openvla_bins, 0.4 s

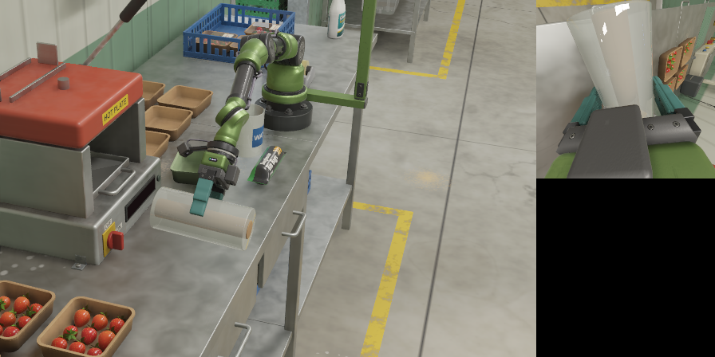R -134 75 1646, -26 94 -23, -14 -27 -95, 89. Camera 938, 4 -88 -47

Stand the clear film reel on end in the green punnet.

126 81 140 162 136 171 214
